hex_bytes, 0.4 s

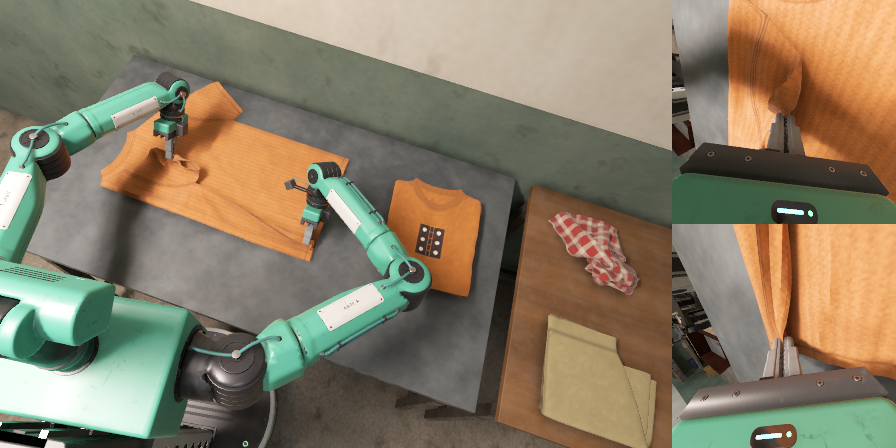R 12 1144 484, -18 81 -55, 26 58 77, 4. L -413 1125 742, -17 86 -49, 27 52 81, 3. Base. Camera 1175, 7 90 42, 100 -8 0

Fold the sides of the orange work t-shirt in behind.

800800800800800800FD57F8875889800800800FC5800800800
